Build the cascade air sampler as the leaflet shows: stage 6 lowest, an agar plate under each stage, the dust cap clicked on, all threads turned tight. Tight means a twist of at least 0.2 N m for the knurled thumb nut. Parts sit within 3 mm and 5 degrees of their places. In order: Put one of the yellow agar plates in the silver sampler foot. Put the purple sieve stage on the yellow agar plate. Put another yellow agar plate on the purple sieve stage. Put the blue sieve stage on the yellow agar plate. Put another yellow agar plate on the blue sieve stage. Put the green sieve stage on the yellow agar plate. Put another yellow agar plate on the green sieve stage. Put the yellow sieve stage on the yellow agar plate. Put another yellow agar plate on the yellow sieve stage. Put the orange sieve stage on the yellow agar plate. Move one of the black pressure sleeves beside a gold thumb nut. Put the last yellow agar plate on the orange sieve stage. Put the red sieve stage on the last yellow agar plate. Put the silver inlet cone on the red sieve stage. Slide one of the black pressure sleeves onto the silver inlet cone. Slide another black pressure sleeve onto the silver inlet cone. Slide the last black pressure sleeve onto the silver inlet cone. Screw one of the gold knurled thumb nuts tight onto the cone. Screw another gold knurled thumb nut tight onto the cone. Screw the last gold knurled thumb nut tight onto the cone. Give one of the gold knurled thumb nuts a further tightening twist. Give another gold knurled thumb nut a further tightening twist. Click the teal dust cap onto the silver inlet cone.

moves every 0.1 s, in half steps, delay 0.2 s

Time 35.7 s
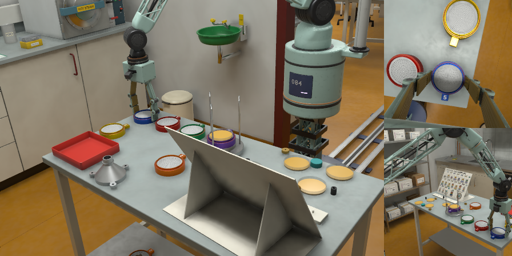C526 R434680669501600500423500564107e507507696

R509422490
R532410471502498499500
R555406447502496499500
R574418425502494499500
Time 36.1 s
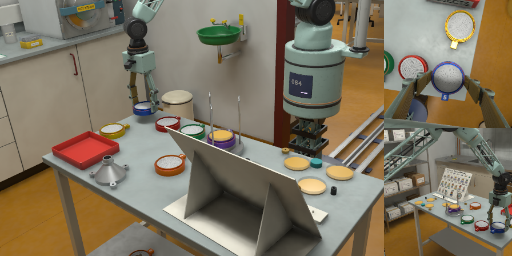C526 R435667667500600500423500564107e511499697

R585430414501494497500
R588440411500494496500
R591440412500494496500
R591440412499492496500
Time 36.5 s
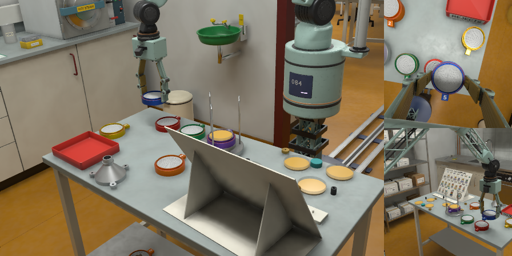C526 R451651652498600500421498561107e526485691

R590440410499492496500
R588440411499494496500
R590440410500494496500
R590440410499494496500
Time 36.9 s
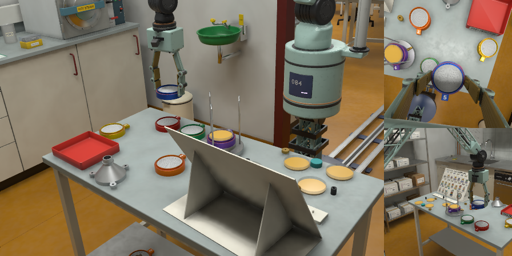C526 R468638634498600500418498557107e541475683

R590438410499492496500
R588440411499492496500
R588440411499494496500
R588440411499494496500
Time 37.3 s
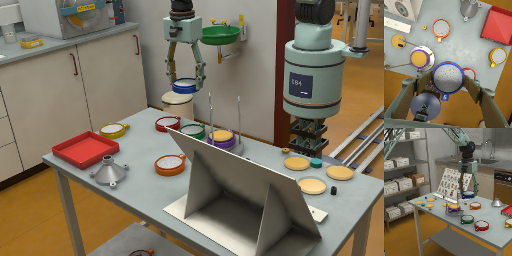C526 R487626616498600501416498554107e556468676

R590442410499494496500
R590462410499494496500
R584492417499494496500
R557552442499494496500
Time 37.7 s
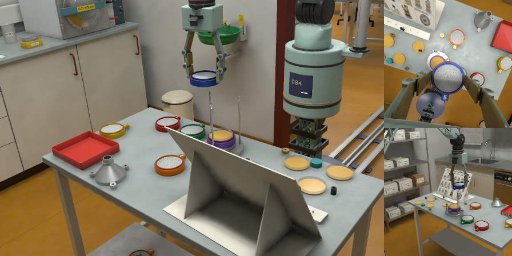C526 R505614598498600501414498550107e569463671

R526606473
R506640493
R500640500
R500630500
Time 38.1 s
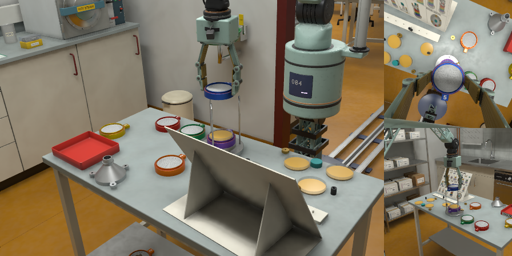C526 R514627588500600502412499548107e572467661

R500618500
R501594502
R501568502
R500544500
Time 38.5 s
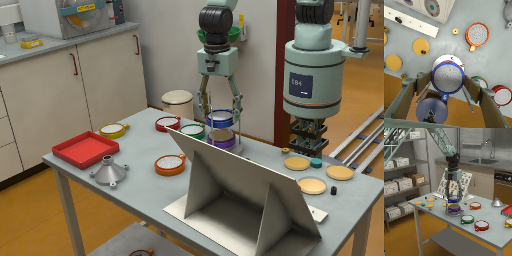C526 R515653588501600501412500548107e564480651

R500532500
R500516500
hold
hold
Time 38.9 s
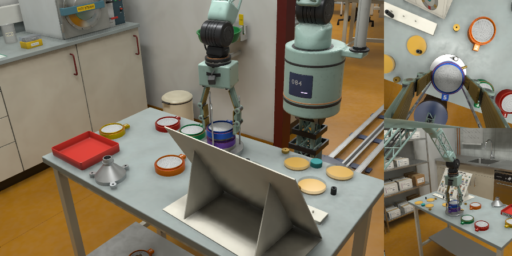C526 R514662588500600500412500548107e561486647

hold
R500506500
R500510500
R500514500
